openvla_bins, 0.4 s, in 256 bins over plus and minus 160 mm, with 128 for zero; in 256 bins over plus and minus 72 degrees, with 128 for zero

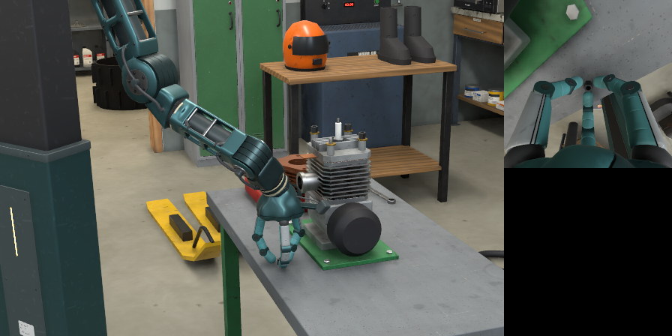R 60 185 1579, 3 95 30, -77 21 -60, 21, tips 0 -19 152, 17 10 152, -17 10 152. Base. Camera 664, -3 -95 -30

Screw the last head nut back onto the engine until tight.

128 128 128 128 128 128 13 128 133 128 125 126 128 131 126 128 128 128 128
